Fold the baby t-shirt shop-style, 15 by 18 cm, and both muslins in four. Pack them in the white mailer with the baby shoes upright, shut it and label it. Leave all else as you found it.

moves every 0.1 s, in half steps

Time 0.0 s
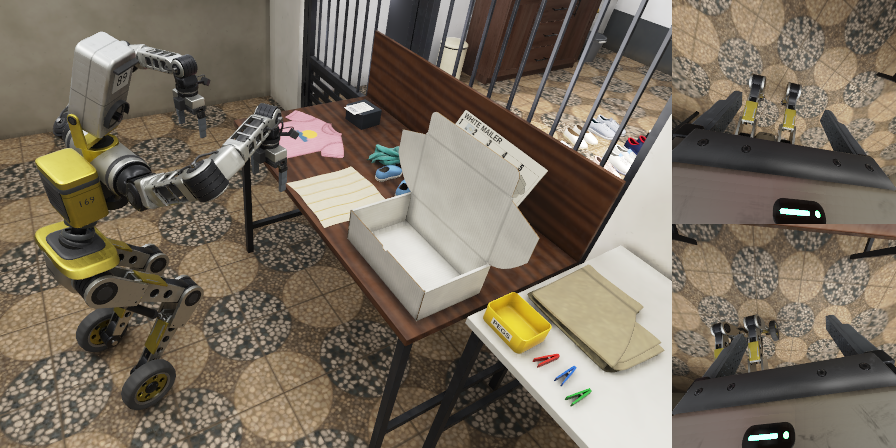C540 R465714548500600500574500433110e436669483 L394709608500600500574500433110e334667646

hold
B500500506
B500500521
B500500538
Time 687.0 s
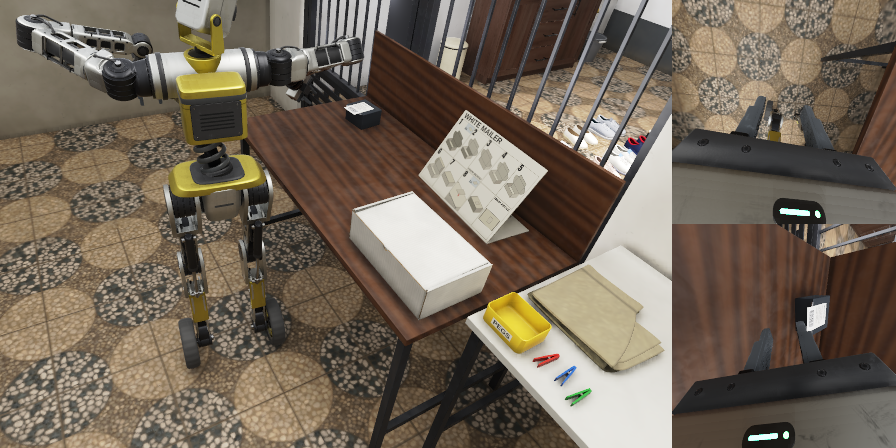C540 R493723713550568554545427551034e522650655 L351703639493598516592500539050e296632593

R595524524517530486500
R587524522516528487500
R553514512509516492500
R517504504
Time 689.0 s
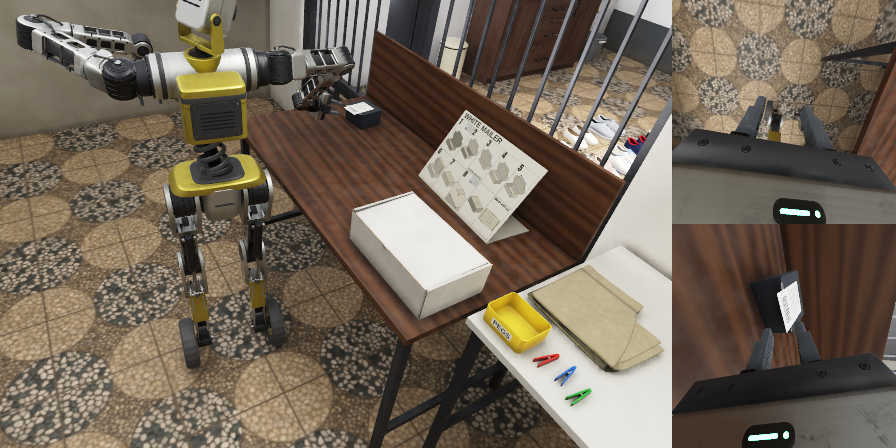C540 R521737723575535557528406521031e514661661 L351703639493598516592500539050e296632593

R528520519513500482500e478540507
R524518518513500485500
R514510512509500489500
hold
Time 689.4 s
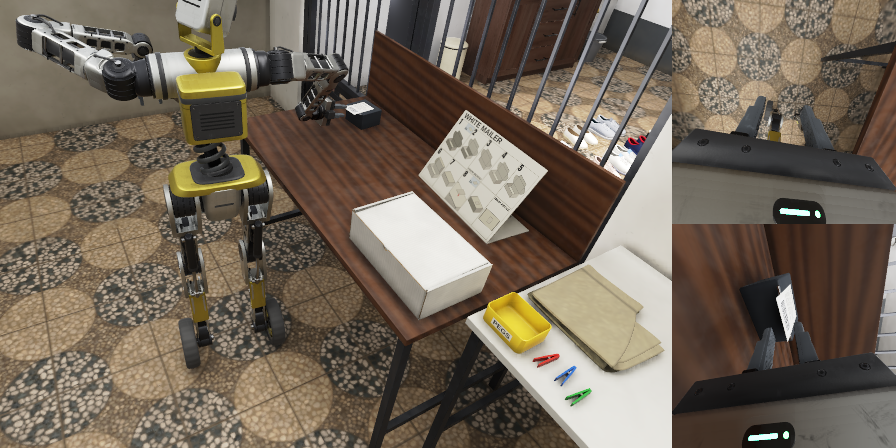C540 R526740726578521559517402512028e509669663 L351703639493598516592500539050e296632593

hold
hold
hold
hold
R509502508501500498497
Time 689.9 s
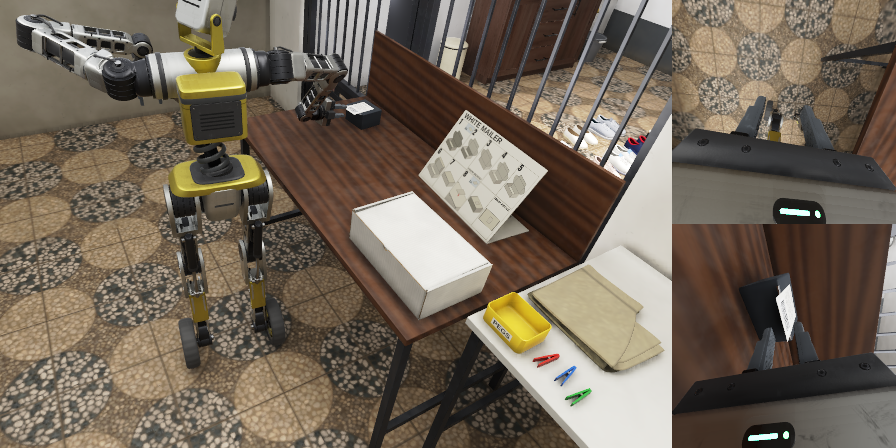C540 R526740726578520559516402512028e509669663 L351703639493598516592500539050e296632593

R518504513504500495496
R519506514504500495500
R519506514502500494496
R519504514
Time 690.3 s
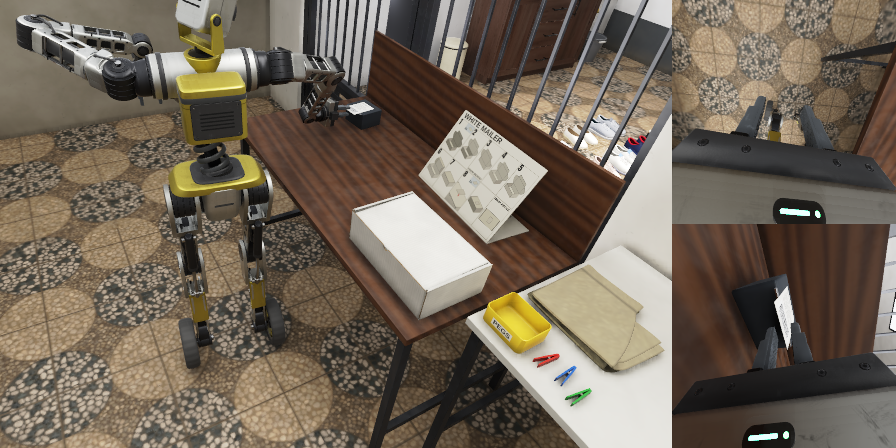C540 R531741730579516560512401510020e507671663 L351703639493598516592500539050e296632593

R518504513501500498496
R518504513501500498500
R515502513501500498500
R509500508
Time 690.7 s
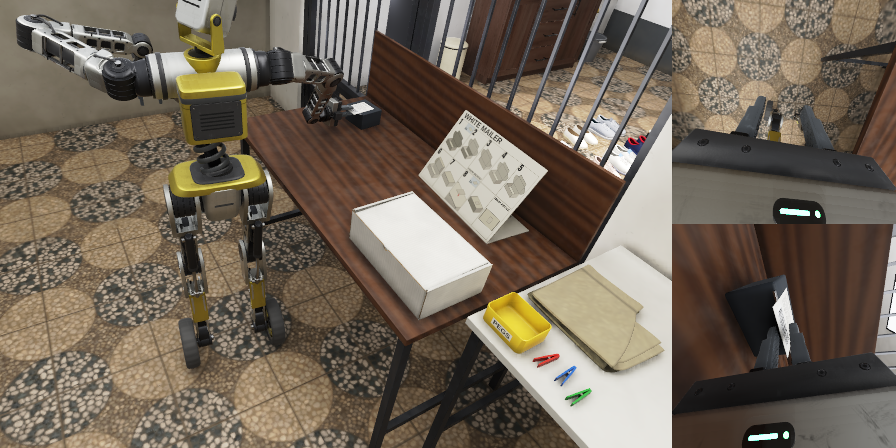C540 R534742732579514560511401509016e506673663 L351703639493598516592500539050e296632593

hold
hold
R500500500500500500493
hold
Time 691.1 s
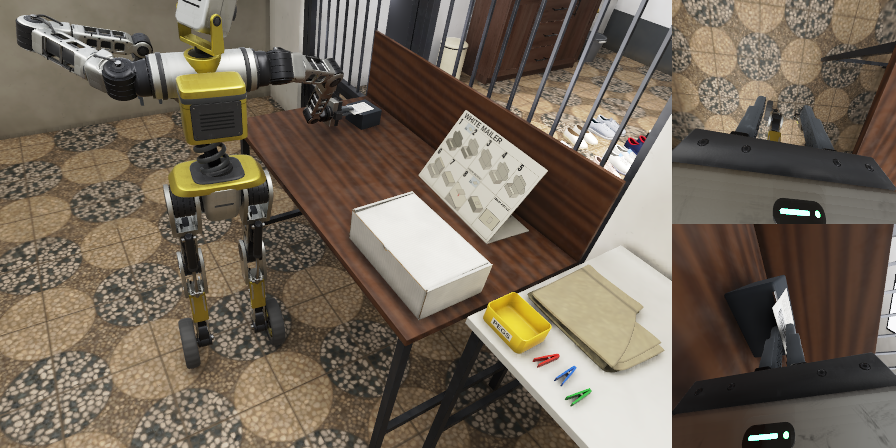C540 R535742733579514560511401509008e506673663 L351703639493598516592500539050e296632593

R500500500500500500492
hold
hold
hold
R498500499
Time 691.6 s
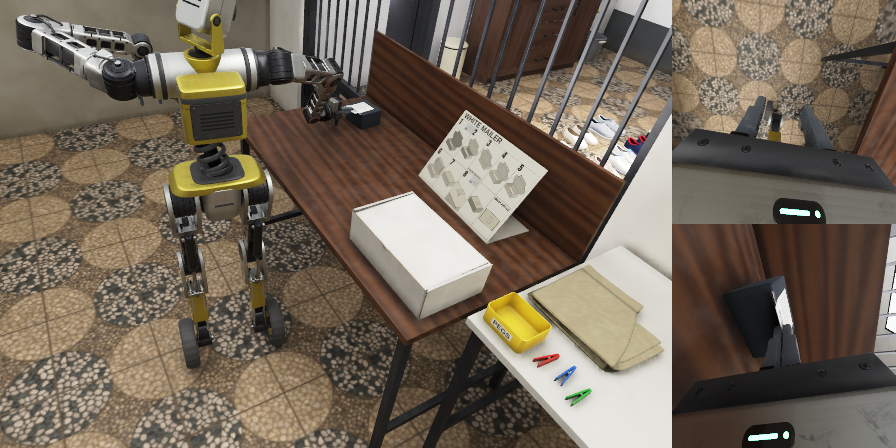C540 R535741733579514560511401508000e506673663 L351703639493598516592500539050e296632593

R498494499
R497490497
R497484497
R492482493
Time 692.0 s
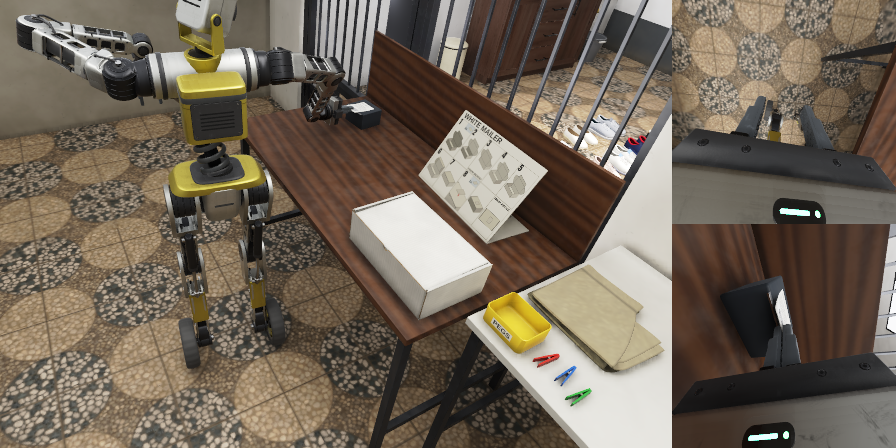C540 R535740733579514560511401509000e507672663 L351703639493598516592500539050e296632593

R492480493
R492478493
R490476494
R485478490
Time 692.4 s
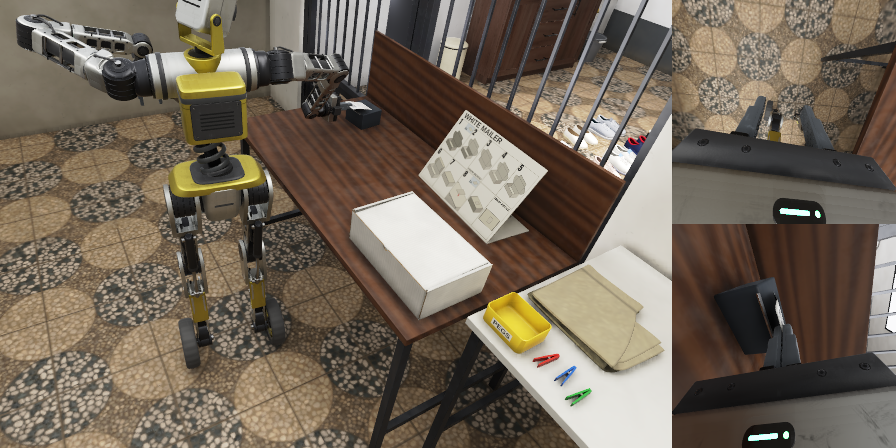C540 R532735731579514560511401509000e510668662 L351703639493598516592500539050e296632593

R482478487
R481478486499500502500e511478496
R482478484
R489486491
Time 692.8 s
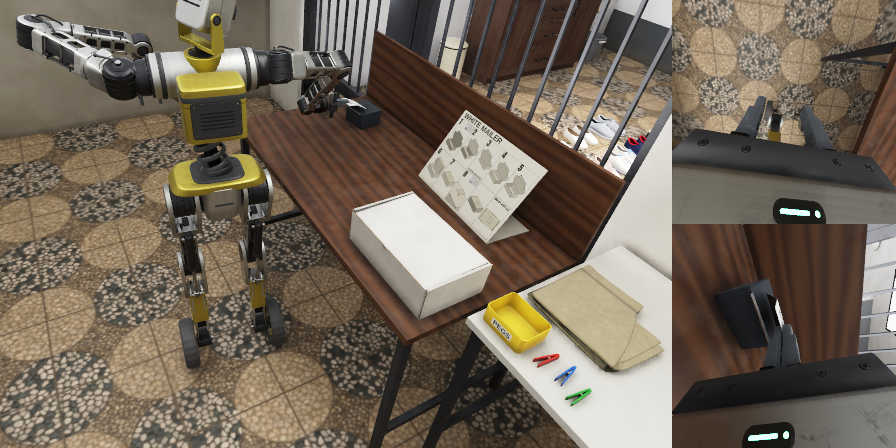C540 R528730728579515560512401509000e513664661 L351703639493598516592500539050e296632593

hold
hold
hold
R480478480497492503500
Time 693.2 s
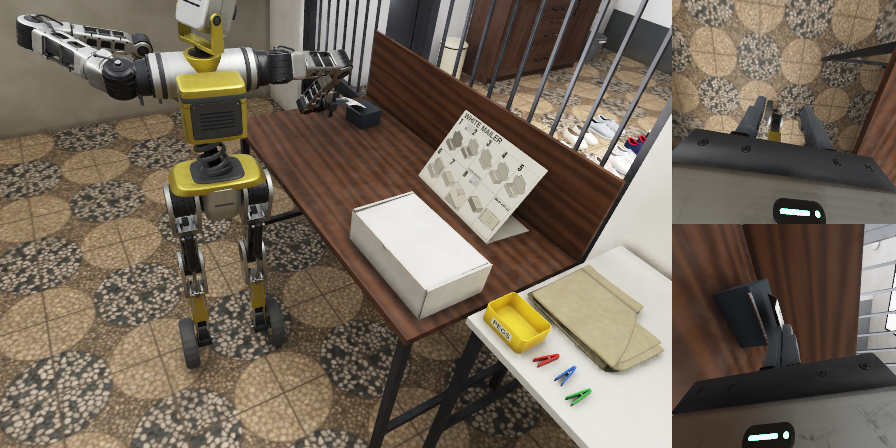C540 R528730727579515560512401509000e513664661 L351703639493598516592500539050e296632593

R462458462496486505500
R458448453496484505500
R454450458496482505500
R432458478496478505500
